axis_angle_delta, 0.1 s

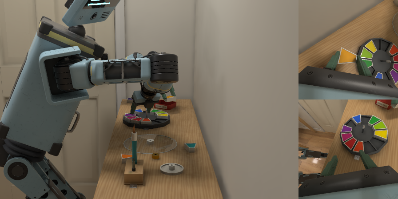R 376 30 98, -11 63 -77, 98 19 1, 68. L 572 251 97, 23 -47 -85, -90 -44 0, 51. Base. Camera -11 -1709 621, 23 94 -26, 97 -24 0

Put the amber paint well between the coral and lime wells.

right position: 0.0 0.0 0.0
left position: -0.6 -4.7 0.2; rotation: 0.00 0.00 -1.00 21.5; gripper: 3.9
base: 0.0 0.0 0.0
